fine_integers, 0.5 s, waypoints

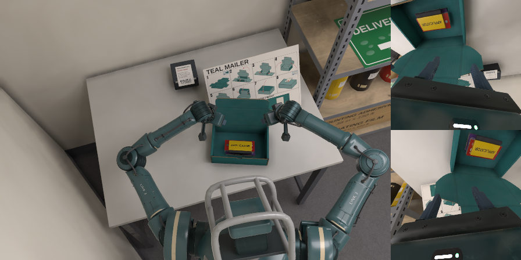R 552 -97 1024, 37 17 -91, -39 92 1, 74. L 538 135 1025, 37 -17 -91, 38 93 -2, 74. Base. Camera -157 45 2324, 44 11 -89, 9 -99 -8
55212,-9706,102439,-5462,26776,1362,7422,53777,13531,102487,5172,26828,-1362,7388,0,0,0

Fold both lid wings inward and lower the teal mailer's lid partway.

57756,-9444,104125,-5975,25729,1561,7422,56487,14648,104199,6046,25669,-1573,7388,22,3,0
